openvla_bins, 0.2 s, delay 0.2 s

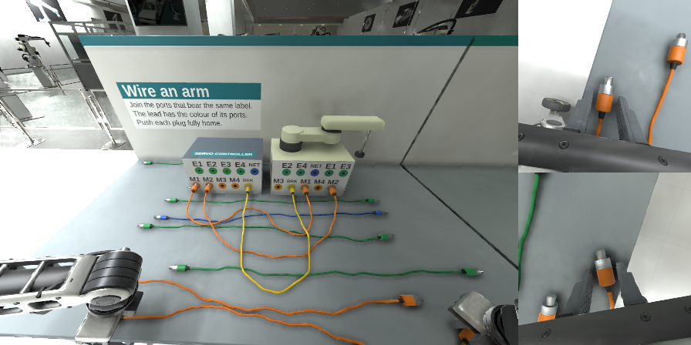R 436 333 353, 32 65 69, 47 52 -71, 33. L -321 315 376, -46 73 51, -5 -59 81, 32. Base. Head 3 36. Camera 499, 0 -81 -59

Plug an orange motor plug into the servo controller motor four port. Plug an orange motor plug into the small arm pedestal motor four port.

128 128 128 128 128 128 75 128 128 128 128 128 128 74 128 128 128 128 128
